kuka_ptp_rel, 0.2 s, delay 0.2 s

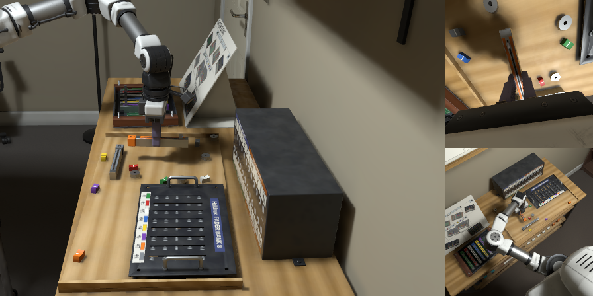R joints -42 106 104 105 78 73 -61, 727 -74 874, 0 0 -100, 2 -100 0, 15. Torso joints 626. Base. Camera 874 -1287 1462, 2 89 -45, 100 0 5

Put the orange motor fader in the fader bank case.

PTP_REL {A1 -4.84, A2 -0.58, A3 -1.23, A4 2.27, A5 1.17, A6 0.81, A7 18.09}
GRIP(0.0)
